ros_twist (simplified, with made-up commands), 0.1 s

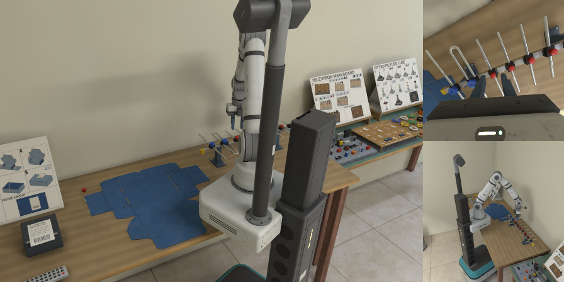R 388 -322 172, 0 0 -100, -61 -79 0, 34. Base. Camera -576 969 1003, 57 -65 -49, -74 -67 2

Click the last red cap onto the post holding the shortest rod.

twist: {linear: {x: 0.096, y: 0.223, z: -0.004}, angular: {x: 0.03, y: -0.01, z: 0.06}}
gripper: {position: 0.034}
cmd_vel: {linear: {x: 0.000, y: 0.000}, angular: {z: 0.00}}
